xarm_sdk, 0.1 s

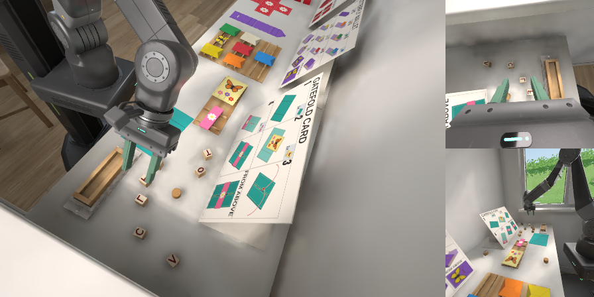R 427 -377 173, -11 -52 -85, -98 20 0, 46. Base. Camera 585 -544 622, 0 53 -85, 96 25 15
arm.set_servo_cartesian([427.2, -377.1, 173.2, 179.9, -31.9, -101.6])
arm.set_gripper_position(359)
base.move(0.0, 0.0, 0.0)

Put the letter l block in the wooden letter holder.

arm.set_servo_cartesian([427.0, -377.7, 151.4, 179.9, -31.9, -101.5])
